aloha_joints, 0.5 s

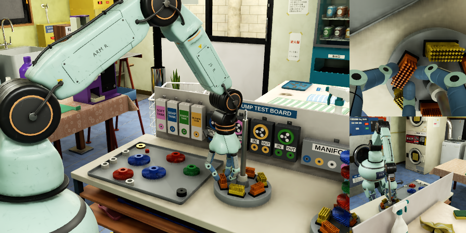R joints 23 46 94 5 32 25, 480 -215 813, 1 -1 -100, 62 -78 1, 22, tips 0 -23 147, 14 10 145, -13 10 146. Torso joints 290. Base. Camera -434 -653 1359, 78 53 -33, 56 -83 -2
[0.401, 0.810, 1.642, 0.085, 0.565, 0.432, 0.15, 0.000, -0.023, 0.147, 0.014, 0.010, 0.145, -0.013, 0.010, 0.146, 0.290, 0.000, 0.000, 0.000]

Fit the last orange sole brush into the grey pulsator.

[0.394, 0.765, 1.668, 0.076, 0.592, 0.448, 0.11, 0.000, -0.017, 0.144, 0.012, 0.007, 0.143, -0.011, 0.007, 0.144, 0.290, 0.000, 0.000, 0.000]
